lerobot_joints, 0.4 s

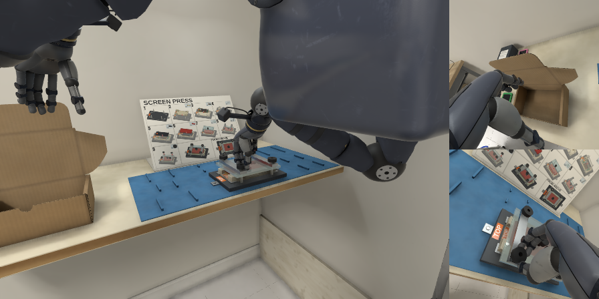R joints 12 9 -46 121 -16 -101 51, 425 -51 71, 1 0 -100, 99 -17 1, 14, tips 9 33 122, 23 65 125, 6 59 122, -10 43 56, -22 42 51. L joints 31 60 -14 128 41 -111 65, 463 373 268, 0 0 -100, -81 -58 0, 96, tips 15 12 123, 21 -106 124, 4 -106 125, -13 -107 122, -28 -104 102. Torso joints 759. Camera -115 297 301, 85 -45 -27, -47 -88 -3
{"right_j1.pos": 12.4, "right_j2.pos": 9.2, "right_j3.pos": -46.0, "right_j4.pos": 120.7, "right_j5.pos": -16.0, "right_j6.pos": -101.2, "right_j7.pos": 51.1, "right_grip.pos": 15, "right_thumb_x.pos": 9.2, "right_thumb_y.pos": 33.1, "right_thumb_z.pos": 122.4, "right_index_x.pos": 22.7, "right_index_y.pos": 65.4, "right_index_z.pos": 124.6, "right_middle_x.pos": 6.0, "right_middle_y.pos": 59.4, "right_middle_z.pos": 122.3, "right_ring_x.pos": -9.9, "right_ring_y.pos": 42.9, "right_ring_z.pos": 55.6, "right_little_x.pos": -21.7, "right_little_y.pos": 41.6, "right_little_z.pos": 51.0, "left_j1.pos": 31.3, "left_j2.pos": 59.8, "left_j3.pos": -13.6, "left_j4.pos": 128.1, "left_j5.pos": 41.0, "left_j6.pos": -111.0, "left_j7.pos": 64.8, "left_grip.pos": 100, "left_thumb_x.pos": 15.0, "left_thumb_y.pos": 12.0, "left_thumb_z.pos": 123.1, "left_index_x.pos": 21.1, "left_index_y.pos": -105.6, "left_index_z.pos": 124.2, "left_middle_x.pos": 4.0, "left_middle_y.pos": -106.2, "left_middle_z.pos": 125.3, "left_ring_x.pos": -12.6, "left_ring_y.pos": -106.9, "left_ring_z.pos": 121.5, "left_little_x.pos": -28.1, "left_little_y.pos": -104.4, "left_little_z.pos": 102.2, "t1.pos": 759.2}

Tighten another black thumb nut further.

{"right_j1.pos": 13.0, "right_j2.pos": 8.1, "right_j3.pos": -46.5, "right_j4.pos": 119.9, "right_j5.pos": -16.3, "right_j6.pos": -101.8, "right_j7.pos": 51.2, "right_grip.pos": 12, "right_thumb_x.pos": 9.1, "right_thumb_y.pos": 32.1, "right_thumb_z.pos": 122.4, "right_index_x.pos": 22.0, "right_index_y.pos": 66.6, "right_index_z.pos": 124.5, "right_middle_x.pos": 5.3, "right_middle_y.pos": 60.3, "right_middle_z.pos": 122.5, "right_ring_x.pos": -10.2, "right_ring_y.pos": 42.6, "right_ring_z.pos": 55.7, "right_little_x.pos": -21.1, "right_little_y.pos": 40.7, "right_little_z.pos": 51.8, "left_j1.pos": 30.7, "left_j2.pos": 60.1, "left_j3.pos": -13.1, "left_j4.pos": 128.0, "left_j5.pos": 41.2, "left_j6.pos": -110.4, "left_j7.pos": 64.7, "left_grip.pos": 100, "left_thumb_x.pos": 15.0, "left_thumb_y.pos": 12.0, "left_thumb_z.pos": 123.1, "left_index_x.pos": 21.1, "left_index_y.pos": -105.6, "left_index_z.pos": 124.2, "left_middle_x.pos": 3.9, "left_middle_y.pos": -106.2, "left_middle_z.pos": 125.3, "left_ring_x.pos": -12.6, "left_ring_y.pos": -106.9, "left_ring_z.pos": 121.5, "left_little_x.pos": -28.1, "left_little_y.pos": -104.4, "left_little_z.pos": 102.2, "t1.pos": 759.3}
